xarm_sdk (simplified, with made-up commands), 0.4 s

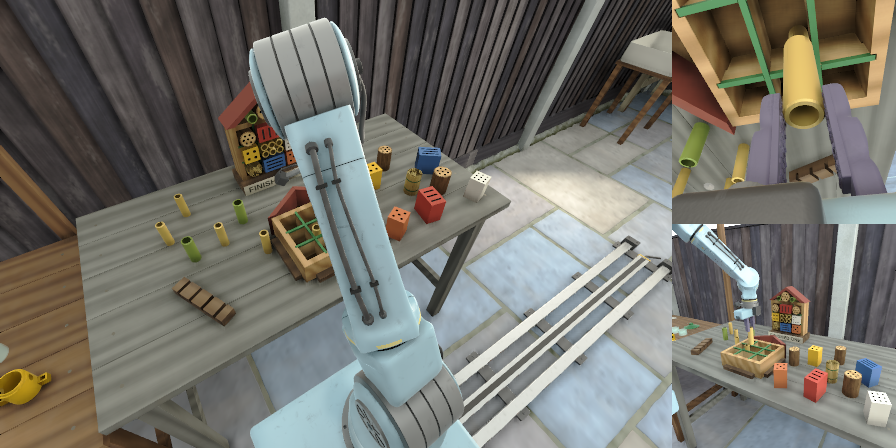R 525 -135 173, 0 -1 -100, -100 -1 0, 22. Base. Camera 7 143 716, 57 -35 -74, -53 -85 0
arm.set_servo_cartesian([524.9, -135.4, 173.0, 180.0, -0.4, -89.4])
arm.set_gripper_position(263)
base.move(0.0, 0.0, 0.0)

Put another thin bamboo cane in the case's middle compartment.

arm.set_servo_cartesian([524.8, -135.6, 163.5, 180.6, -0.3, -89.4])
arm.set_gripper_position(142)
